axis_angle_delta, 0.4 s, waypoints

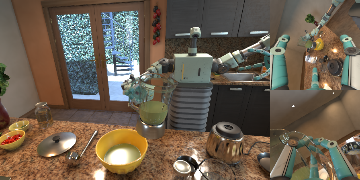R 738 -363 420, 92 -22 33, 17 -53 -83, 4, tips 0 -16 147, 3 1 143, -11 1 145. L 438 213 475, 7 -98 -19, -91 2 -42, 142, tips 0 82 147, 71 -41 147, -71 -41 147. Camera 1306 -231 666, -91 -17 -37, -17 98 -3

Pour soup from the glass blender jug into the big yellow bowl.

right position: -1.7 -11.7 -0.6; rotation: 0.31 0.15 -0.94 5.7; gripper: 1.7; thumb: 0.0 -0.8 0.2; index: -0.1 0.0 0.0; middle: -1.3 -0.4 0.1
left position: -0.1 0.0 0.0; rotation: -0.26 -0.95 0.17 0.1
